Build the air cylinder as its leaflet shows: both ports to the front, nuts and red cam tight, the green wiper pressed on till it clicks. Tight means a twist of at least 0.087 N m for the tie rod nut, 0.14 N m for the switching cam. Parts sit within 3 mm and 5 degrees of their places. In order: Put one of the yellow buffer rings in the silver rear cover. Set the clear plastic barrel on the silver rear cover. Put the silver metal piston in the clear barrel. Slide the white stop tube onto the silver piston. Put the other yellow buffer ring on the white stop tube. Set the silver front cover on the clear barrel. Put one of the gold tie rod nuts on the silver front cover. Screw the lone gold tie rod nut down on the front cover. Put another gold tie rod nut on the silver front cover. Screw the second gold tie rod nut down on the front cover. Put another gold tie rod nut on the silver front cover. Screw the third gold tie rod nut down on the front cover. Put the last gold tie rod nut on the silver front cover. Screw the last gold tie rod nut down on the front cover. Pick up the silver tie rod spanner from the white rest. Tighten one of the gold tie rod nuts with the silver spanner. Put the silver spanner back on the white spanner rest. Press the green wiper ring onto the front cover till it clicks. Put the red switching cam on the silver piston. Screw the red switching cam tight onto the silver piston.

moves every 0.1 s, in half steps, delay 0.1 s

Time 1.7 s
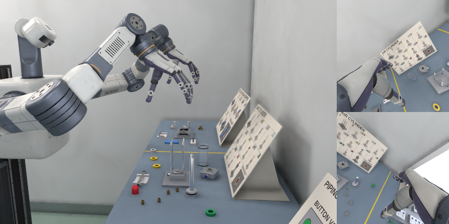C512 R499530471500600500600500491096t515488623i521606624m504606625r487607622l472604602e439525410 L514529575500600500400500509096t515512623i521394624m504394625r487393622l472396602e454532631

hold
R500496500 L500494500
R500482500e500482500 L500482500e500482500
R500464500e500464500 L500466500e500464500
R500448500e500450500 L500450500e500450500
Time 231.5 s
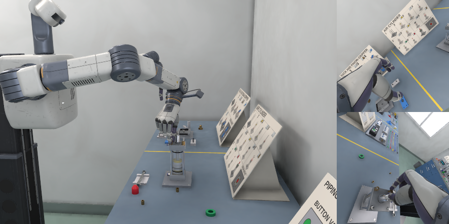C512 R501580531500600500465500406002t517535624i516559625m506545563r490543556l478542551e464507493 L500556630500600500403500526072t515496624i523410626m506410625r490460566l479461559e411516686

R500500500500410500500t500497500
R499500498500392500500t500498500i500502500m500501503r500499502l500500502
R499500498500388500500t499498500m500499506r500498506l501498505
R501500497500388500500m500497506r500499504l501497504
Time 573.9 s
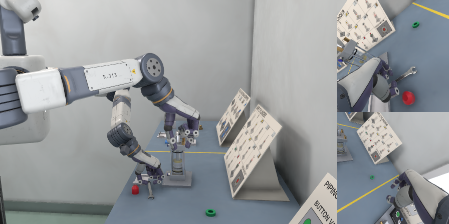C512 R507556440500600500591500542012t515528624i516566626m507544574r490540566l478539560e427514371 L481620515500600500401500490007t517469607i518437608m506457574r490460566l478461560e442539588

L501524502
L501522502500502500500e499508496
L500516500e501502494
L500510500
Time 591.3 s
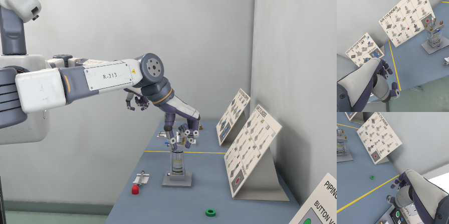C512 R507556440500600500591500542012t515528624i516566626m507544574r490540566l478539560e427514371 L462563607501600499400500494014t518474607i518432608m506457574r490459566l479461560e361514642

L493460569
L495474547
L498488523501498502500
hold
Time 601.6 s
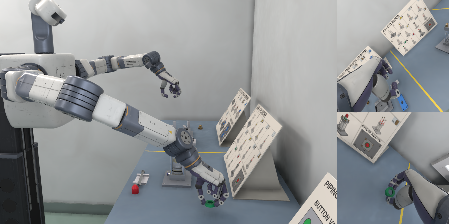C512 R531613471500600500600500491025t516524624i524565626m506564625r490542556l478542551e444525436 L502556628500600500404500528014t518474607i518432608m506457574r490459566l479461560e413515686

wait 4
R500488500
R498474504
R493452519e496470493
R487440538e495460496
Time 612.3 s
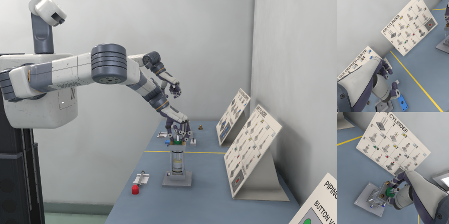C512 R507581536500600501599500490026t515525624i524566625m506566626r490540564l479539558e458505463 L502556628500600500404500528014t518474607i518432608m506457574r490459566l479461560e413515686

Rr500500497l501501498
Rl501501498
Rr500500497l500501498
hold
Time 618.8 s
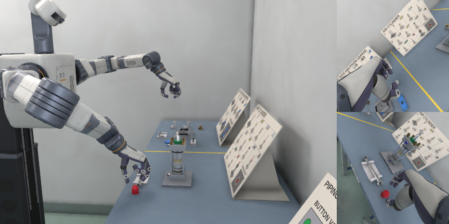C512 R467610509500600499591500542042t515519625i524575626m507575626r490540566l479539559e431526424 L502556628500600500404500528014t518474607i518432608m506457574r490459566l479461560e412515686

R500536500
R500538500
R500534500
R500524500
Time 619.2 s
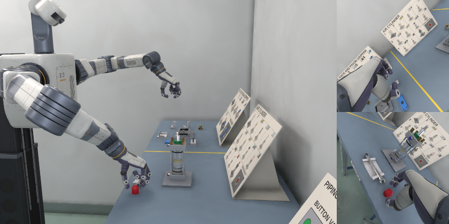C512 R467616509500600500591500542042t515519625i524575626m507575626r490540566l479539559e431531425 L502556628500600500404500528014t518474607i518432608m506457574r490459566l479461560e412515686

R500516500
hold
hold
hold
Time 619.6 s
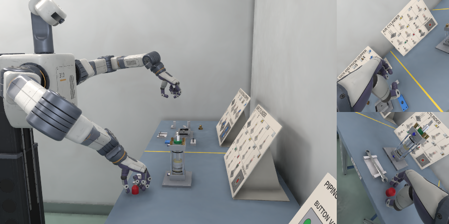C512 R467619509501600500591499542042t515519625i524575626m507575626r490540566l479539559e431532425 L502556628500600500404500528014t518474607i518432608m506457574r490459566l479461560e412515686

Rt500506500i500494500m500494500
hold
Rt500506500i500494500m500494500
Rt500505500i500494500m500494500
Rt500505500i500494500m500494500
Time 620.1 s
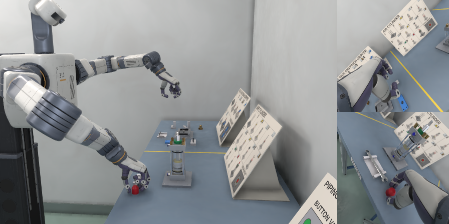C512 R467619509501600500591499542028t515525625i524569626m507569626r490540566l479539559e431532425 L502556628500600500404500528014t518474607i518432608m506457574r490459566l479461560e412515686

Rt500505500i500493500m500494500
Rt500505500i500493500m500494500
R500502500t500501499i500498499m500498499
Rt501507498i499497499m500497498r500500499
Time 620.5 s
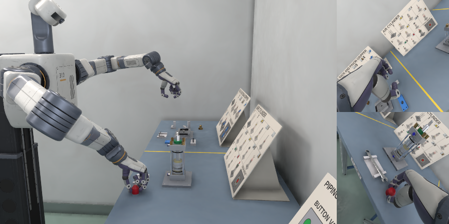C512 R467619509501600500591499542020t515528625i524562626m507563626r490540566l479539559e431532425 L502556628500600500404500528014t518474607i518432608m506457574r490459566l479461560e412515686

Rt501514496i499495498m499495497r500500497l500500498
R500500500t501517495i499493498m499493497
Rt501515496r500500497l501500497
Rt502515496i498492497m500493497r500500497
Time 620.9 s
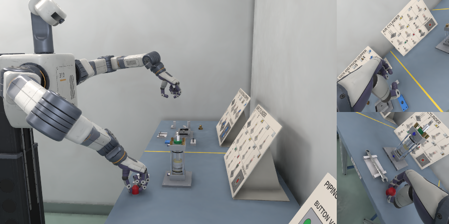C512 R467619509501600500591499542018t515530624i524562626m506563625r490540563l478539557e431532425 L502556628500600500404500528014t518474607i518432608m506457574r490459566l479461560e412515686

R500498500r500500497l501501498
R500494500r500500497l500500498
R500490500
R500482500i499493498r500501497l500500498e503480498
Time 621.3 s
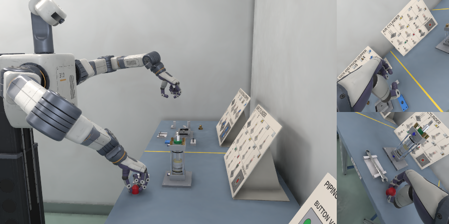C512 R467618509501600500591499542018t515529624i524562625m506563625r490540560l479540554e431532425 L502556628500600500404500528014t518474607i518432608m506457574r490459566l479461560e412515686

R500472500e504472499
R501466502e498476494
R500470500t501515496m500493498r499501499l500501498e497480495
R500480500e498488497
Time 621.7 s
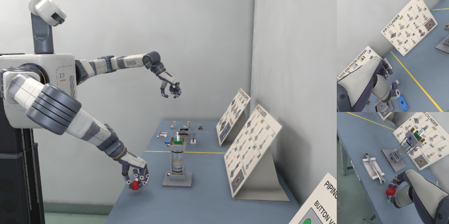C512 R467613509501600500591499542018t515529624i524562625m506563625r490541557l479540553e431528424 L502556629500600500404500528014t518474607i518432608m506457574r490459566l479461560e413516686

hold
Ri499492498r500501499l500501499
hold
hold
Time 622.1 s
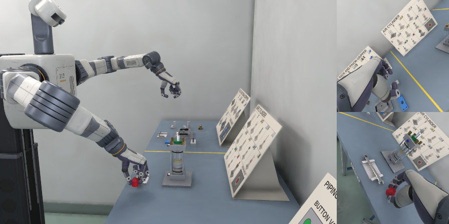C512 R467612509501600500591499542018t515530624i524562626m506563626r490542556l478542551e431527424 L502556628500600500404500528014t518474607i518432608m506457574r490459566l479461560e413516686

hold
hold
hold
R500488500
R500472500
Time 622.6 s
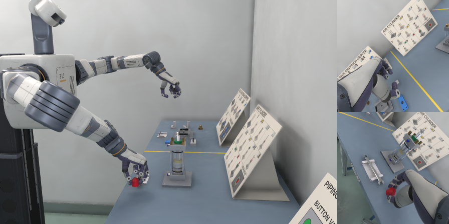C512 R467611509500600500591500542018t515529624i524562626m506563626r490542556l478542551e431527424 L502556628500600500404500528014t518474607i518432608m506457574r490459566l479461560e413516686

R500442500
R500418500
R503396501e484428491
R502388503501496502500e481418493
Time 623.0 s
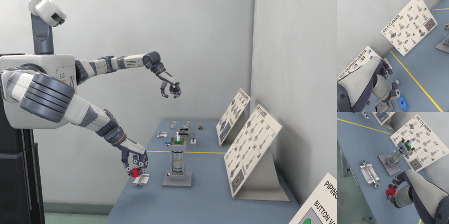C512 R468597509501600500591499542018t515529624i524562626m506563626r490542556l478542551e429518422 L502556628500600500404500528014t518474607i518432608m506457574r490459566l479461560e413516686

R509400506501490502500
R515420512501482502500
R527446518498472501500
R535464524498464501500
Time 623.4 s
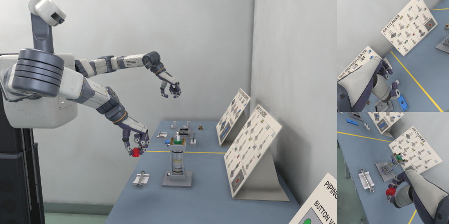C512 R470581511500600501586500551018t515529624i524562626m506563626r490542556l478542551e426506422 L502556628500600500404500528014t518474607i518432608m506457574r490459566l479461560e413515686

R542478527500460500500
R542482527501458502500
R542480527501456502500e525460534
R542480527500456500500
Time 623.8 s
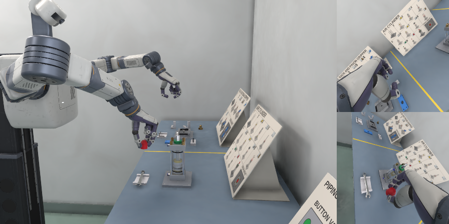C512 R477578515499600500572501570018t515530624i524562626m506563626r490542556l478542551e429501426 L502556628500600500404500528014t518474607i518432608m506457574r490459566l479461560e413515686

R543480529502458499500
R542482527500458500500
R542482527500458500500
R542482527500456500500
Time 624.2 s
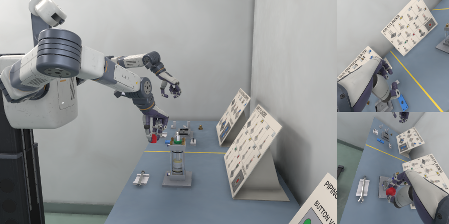C512 R485574521499600500550501587018t515530624i524562626m506563626r490542556l478542551e435497432 L502556629500600500404500528014t518474607i518432608m506457574r490459566l479461560e413516686

R540482528503456501500t503515496i498492497r500501500
R539482529501456502500
R539482529500456500500
R542482530500456500500e544526548
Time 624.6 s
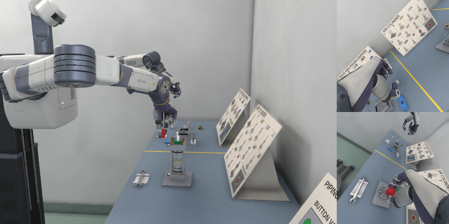C512 R494570527498600500519501598018t516529624i524562625m506563626r490543556l478542550e444506439 L502556628500600500404500528014t518474607i518432608m506457574r490459566l479461560e413516686

R542482527500456500500e543520553
R542482527500458500500
R540482528500458500500
R540484528499460498500
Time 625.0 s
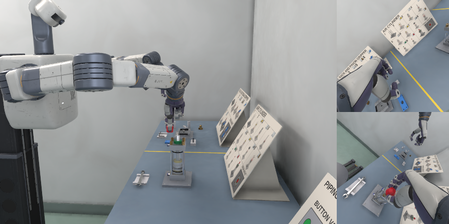C512 R502566532498600500491500600018t516529624i524562625m506563626r490543556l478542550e453510450 L502556628500600500404500528014t518474607i518432608m506457574r490459566l479461560e413516686

R533492524499464498500
R525498519500472500500
R515506512500482500500
R508508504t501515496
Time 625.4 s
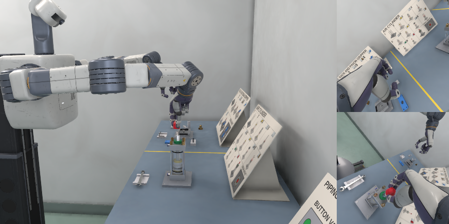C512 R506565536499600499473500596018t516529624i524562625m506563626r490543556l478542550e457513458 L502556629500600500404500528014t518474607i518432608m506457574r490459566l479461560e413516686

R503508501
hold
hold
hold
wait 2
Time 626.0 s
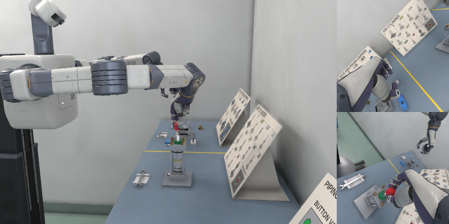C512 R507567536499600499471501596018t516529624i524562625m506563626r490543556l478542550e458514460 L502556628500600500404500528014t518474607i518432608m506457574r490459566l479461560e413516686

hold
Lt500501501i499499502
Lt500506508i498492510
Lt500519516i497478516
Lt499530515i498470512
Lt500529508i500477505
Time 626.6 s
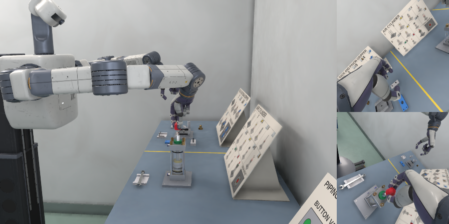C512 R507567536499600499471501596018t516529624i524562625m506563626r490543556l478542550e458514460 L502556628500600500404500528045t518493623i514409624m506456574r490459566l479461560e413516686

Rt500515496m500493497 Lt498519500
Li501494499
Lt498503499
hold
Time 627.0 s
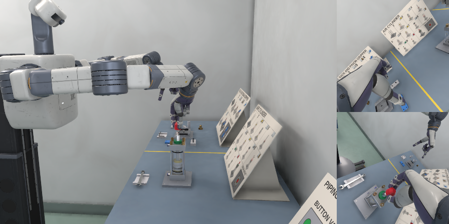C512 R507567536499600499471501596018t514529624i524561625m507563626r490543556l478542550e458514460 L502556628500600500404500528071t515512623i515396624m506456574r490459566l479461560e413516686

hold
hold
L502502492496500501500t500491501i500509501
L502504482492498503500t500488501i500512501
L505508463482498505500t500485501i500514501
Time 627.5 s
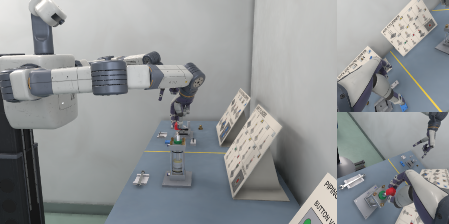C512 R507566536499600499471501596018t514529624i524561625m507563626r490543556l478542550e458514460 L502556628500600498404500528063t515507624i515401625m506456574r490459566l479461560e413516686

L506512448474496508500t500487500i500512500
L508518432465496509500t500487500i500512500
L511520426463494510500t500488500i500511500
L510520421461494509500t500488500i500512500
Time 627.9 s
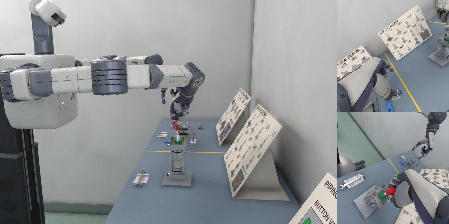C512 R507567536499600499471501596018t514529624i524561625m507563626r490543556l478542550e458514460 L503559614494597477403500525035t515488624i515420625m506456574r490459566l479461560e418515684

L510520421459494510500t500490500i500512500
L509522420458494509500t500491500i500505500e532494486
Re501494502 L509522420459494508500t500501500i500502500
L509522420459494508500t501493499i501511498m500500499r500500499l500500499
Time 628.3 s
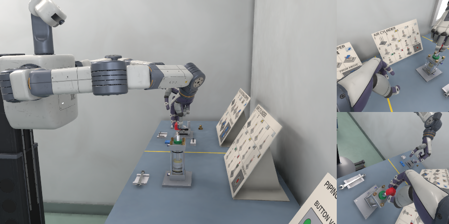C512 R507567536499600499471501596018t514529624i524561625m507563626r490543556l478542550e458514460 L505563598489587452402500521020t515478624i515429626m506457574r490459566l479461560e424513681

Rt502515496i499493498 L507522421459494508500t500497500i500503500m501500500r500501500l501500500
L507526421459494508500t501487497i501511497m500500499r500500499l500500499
L509524420458494506500t499501500i499498500m500500501r500500501l500500501
L509524420458494506500t500502501i499496501
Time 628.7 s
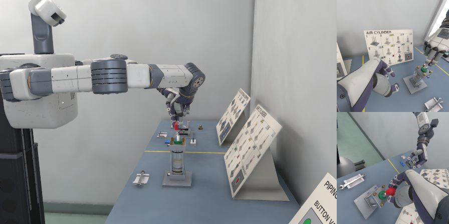C512 R507567536499600499471501596018t515529624i524562625m507563626r490543556l478542550e458513461 L506567582487571431402500518007t516470623i516438624m506457574r490460565l479461559e432515678

L509524420458494506500
L509524420458494506500
L509524420458492506500
L507524423462492504500
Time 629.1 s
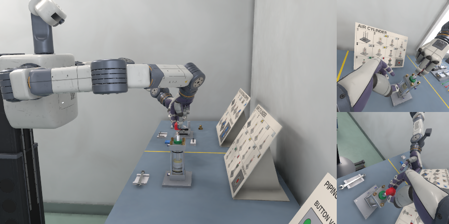C512 R507567536499600499471501596018t515529624i524562625m507563626r490543556l478542550e458513461 L508571566488549414401500514015t515474625i515432625m506457575r490460566l479461560e441522672

L507522431464494504500e529574471
L505516449473496503500e514578478
L503512469482496502500e506560484
L502504484e505526489
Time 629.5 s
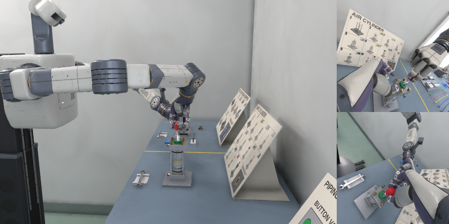C512 R507567536499600499471501596018t515529624i524562625m507563626r490543556l478542550e458513461 L509573555489533406401499511015t515474625i515432625m506457575r490460566l479461560e445533668

Le502510496
Le500502500
Le500498500
R500498500t503515496 Le500498500
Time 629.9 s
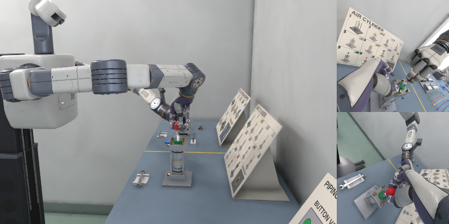C512 R507566536499600499471501596018t515529624i524562625m507563626r490543556l478542550e458513461 L509573554490531406401500510015t515474625i515432625m506457575r490460566l479461560e446536667

Le500500500
Le500500500
Le500500500
Le500500500
Le500500500
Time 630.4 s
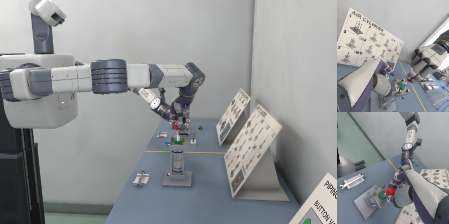C512 R507566536499600499471501596018t516529625i524562625m507562625r490543556l478542550e458513460 L509573554490531406401500510015t515474625i515432625m506457575r490460566l479461560e446536667

Le500500500
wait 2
L499502496
L499504488
Rt501515495 L498510475498502501500
L496514464
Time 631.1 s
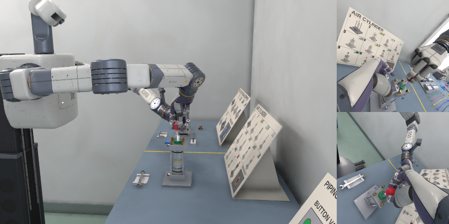C512 R507566536499600499471501596018t516529624i524562625m507562625r490543556l478542550e458513460 L509574553490531406401500510015t515474625i515432625m506457575r490460566l479461560e447535665

L493518454
L495516453
L495518456
L496514462
